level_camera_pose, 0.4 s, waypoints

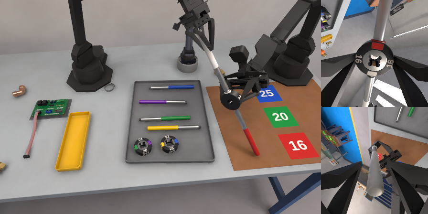R 123 318 506, 50 77 -40, -14 52 84, 48. L 204 456 435, -60 -2 -80, 68 -54 -50, 59. Camera 647, -2 75 67, 100 2 0
R531580376550577460486552584048 L551614359440498420568446450059

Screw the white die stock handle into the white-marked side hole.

R530580377549578461426561528048 L551614359440498420568447450049
